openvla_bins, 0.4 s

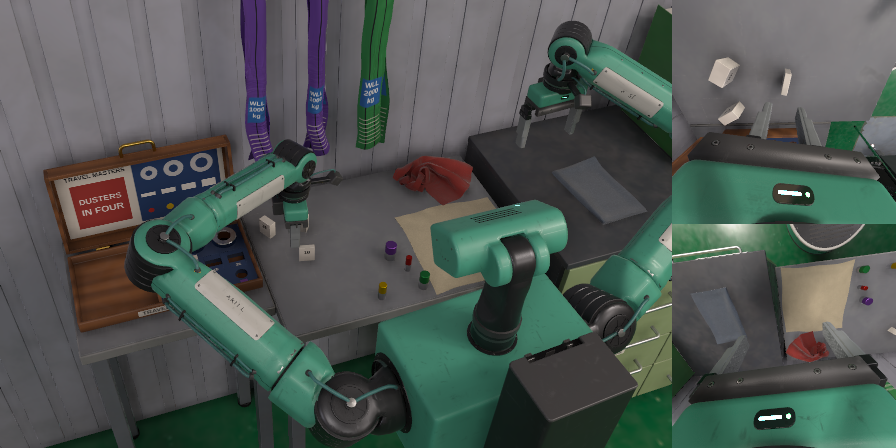R 431 -185 1578, -2 71 70, -91 27 -30, 110. L -92 24 1680, -4 72 69, 15 69 -71, 36. Base. Camera 1282, 3 -71 -70

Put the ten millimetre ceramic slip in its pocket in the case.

128 128 128 128 128 128 255 148 151 157 128 134 133 82 128 128 128
